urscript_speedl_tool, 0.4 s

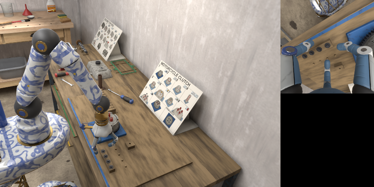R -125 844 788, 0 100 0, 50 0 87, 63, tips 0 -48 147, 31 18 138, -29 17 136. Base. Camera 919, 4 56 83, 100 -7 0

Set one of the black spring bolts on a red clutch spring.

speedl(in_tool([0.000, 0.001, 0.032, 0.01, 0.01, 0.05]), a=5)
rq_move(192)
set_thumb([0.000, 0.040, -0.035])
set_index([-0.017, -0.011, -0.001])
set_middle([0.014, -0.010, 0.000])
set_base([0.000, 0.000, 0.000])
